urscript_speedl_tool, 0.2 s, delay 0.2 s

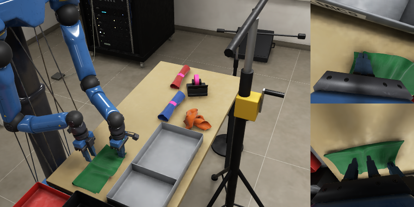R -371 1098 1057, 16 98 -8, 47 0 88, 28. L -235 1150 1113, 0 100 0, -40 0 -92, 2. Base. Camera 1165, -4 60 80, 100 6 0

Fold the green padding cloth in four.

speedl(in_tool([0.000, 0.000, 0.000, 0.00, 0.00, 0.00]), a=5) # right
rq_move(178) # right
speedl(in_tool([0.003, -0.012, -0.013, -0.17, 0.01, -0.08]), a=5) # left
rq_move(190) # left
set_base([0.000, 0.000, 0.00])
